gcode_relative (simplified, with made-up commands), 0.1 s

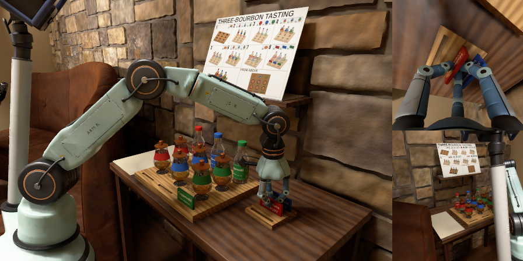R 475 -356 48, 9 -1 -100, 99 -6 9, 7, tips 0 -16 147, 8 5 147, -6 5 147. Base. Camera -148 -772 486, 60 75 -29, 78 -63 -1

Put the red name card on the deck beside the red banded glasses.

G91 G1 X0.0 Y0.0 Z0.0 A0.0 B0.0 C0.0 S0.0
M100 (thumb) 0.0 2.9 -1.1
M100 (index) -4.2 -2.3 -2.3
M100 (middle) 4.6 -3.3 -2.8
